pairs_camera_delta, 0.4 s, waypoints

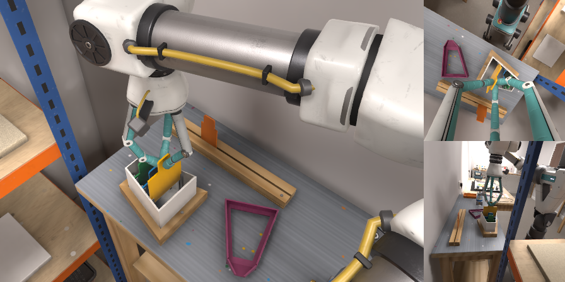R -82 33 624, -6 65 76, -76 -52 39, 0, tips 0 -7 198, 5 3 198, -2 3 199. Camera 1503, 4 -65 -76

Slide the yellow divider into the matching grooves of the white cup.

position x=-3 y=+33 z=+38 rotation rx=+0.1 ry=+0.0 rz=+0.0 grip=+35 thumb thumb_x=+0 thumb_y=+24 thumb_z=-10 index index_x=-28 index_y=-17 index_z=-15 middle middle_x=+27 middle_y=-17 middle_z=-16
